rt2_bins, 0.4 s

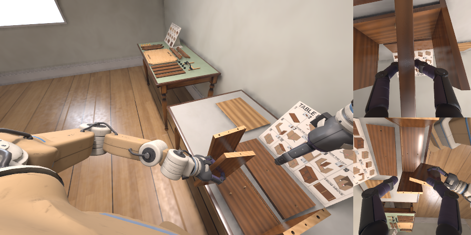R 395 -136 410, 12 13 -98, -74 67 0, 63, tips 0 -40 146, 0 40 147. L 387 6 206, 55 -55 -63, 74 68 4, 10, tips 0 10 144, 0 -17 145. Base. Head 28 44. Camera 89 39 733, 63 34 -70, 47 -88 0

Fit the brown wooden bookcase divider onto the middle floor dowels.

0 140 141 107 128 128 128 127 128 128 128 128 128 128 146 64 128 89 102 139 255 128 128 128 128 128 128 128 128 128 128 128
